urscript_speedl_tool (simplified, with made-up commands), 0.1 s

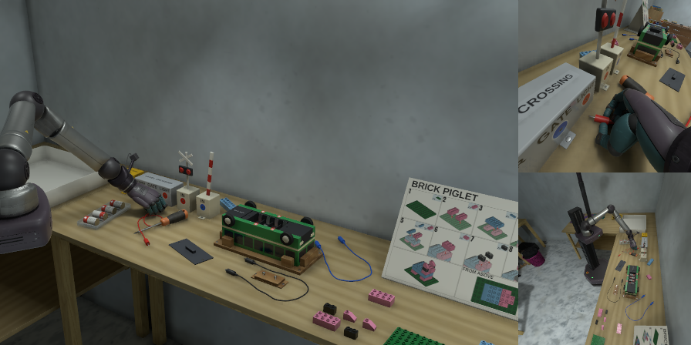R -363 946 1978, 18 90 38, 90 0 -43, 4, tips 18 32 107, 18 58 108, 6 43 74, -10 40 66, -21 39 60. Base. Camera 943, 0 37 93, 100 0 0

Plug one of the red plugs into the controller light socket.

speedl(in_tool([0.000, 0.000, 0.000, 0.00, 0.00, 0.00]), a=5)
rq_move(255)
set_thumb([0.010, 0.083, -0.060])
set_index([0.021, -0.082, -0.059])
set_middle([0.000, 0.000, -0.010])
set_ring([0.000, -0.001, -0.022])
set_little([0.010, 0.000, -0.010])
set_base([0.000, 0.000, 0.00])
